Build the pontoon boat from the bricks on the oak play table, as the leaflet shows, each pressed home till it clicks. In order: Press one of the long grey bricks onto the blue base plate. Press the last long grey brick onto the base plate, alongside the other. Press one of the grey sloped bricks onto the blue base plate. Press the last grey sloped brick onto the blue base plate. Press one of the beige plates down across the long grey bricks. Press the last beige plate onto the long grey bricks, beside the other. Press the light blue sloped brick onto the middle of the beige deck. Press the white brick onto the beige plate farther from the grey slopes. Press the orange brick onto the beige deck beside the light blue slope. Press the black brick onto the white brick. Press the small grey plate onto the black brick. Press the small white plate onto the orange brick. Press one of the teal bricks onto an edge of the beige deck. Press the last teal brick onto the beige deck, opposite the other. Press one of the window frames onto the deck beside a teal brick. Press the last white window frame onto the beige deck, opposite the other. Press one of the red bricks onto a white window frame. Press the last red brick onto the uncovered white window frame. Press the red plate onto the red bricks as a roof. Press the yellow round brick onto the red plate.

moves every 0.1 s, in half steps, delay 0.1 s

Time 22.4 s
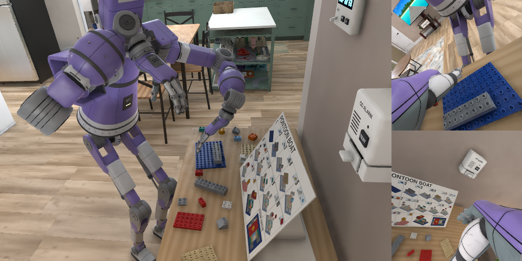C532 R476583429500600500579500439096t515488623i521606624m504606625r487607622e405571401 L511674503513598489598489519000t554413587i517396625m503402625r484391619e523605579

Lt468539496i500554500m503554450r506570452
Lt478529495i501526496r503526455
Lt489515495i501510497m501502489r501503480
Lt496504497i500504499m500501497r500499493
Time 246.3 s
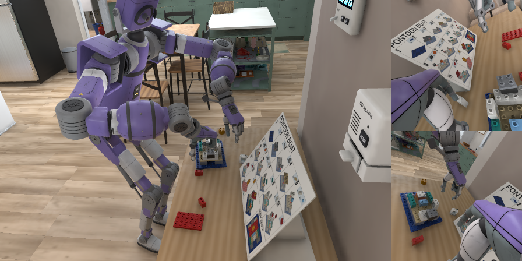C532 R497647455495600506579500561051t515502624i515591625m506544574r490540566e410589423 L530664501499600497442501582028t515483624i515423625m506456574r490460566e523600597

L530502473500464500500e501508457
L526504472501464499500
L523502469501464499500
L519502468503466500500
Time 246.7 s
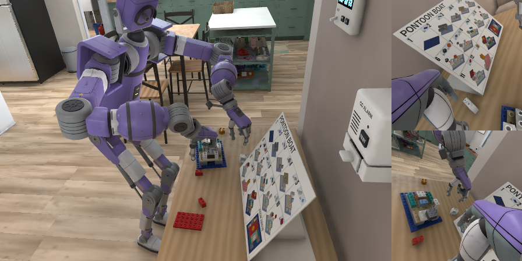C532 R497647455495600506579500561051t515502624i515591625m506544574r490540566e410589423 L535664495499600498425501566028t515483624i515423625m506456574r490460566e523603587

L517502470503466497500
L514506470503466497500
L509514478501476499500
L504520487501486499500
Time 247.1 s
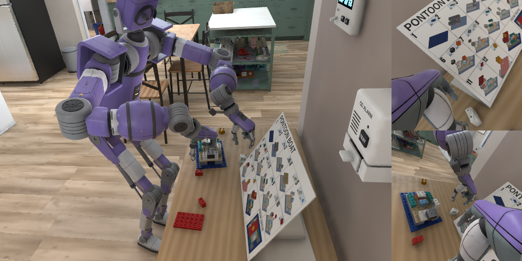C532 R497647455495600506579500561051t515502624i515591625m506544574r490540566e410589423 L538666489500600499412500547028t515483624i515423625m506456574r490460566e520606577

L503514497
L501504499
hold
hold
L500514500499500501500
